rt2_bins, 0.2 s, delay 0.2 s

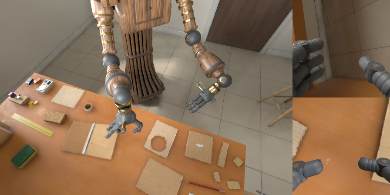R 698 -350 823, 32 -12 -94, -32 -95 1, 44, tips 0 -33 130, 23 102 129, 0 29 130, -23 103 129. L 665 67 728, 3 -71 -70, -34 65 -68, 49, tips 0 34 145, 23 -32 146, 0 -32 146, -23 -32 146. Camera 983 -353 1545, -51 19 -84, 39 92 -3

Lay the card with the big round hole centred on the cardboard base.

0 137 147 125 128 134 99 178 128 129 128 128 123 132 128 126 128 128 123 132 128 128 128 128 128 128 155 128 128 128 128 128 128 128 128 128 128 128 128
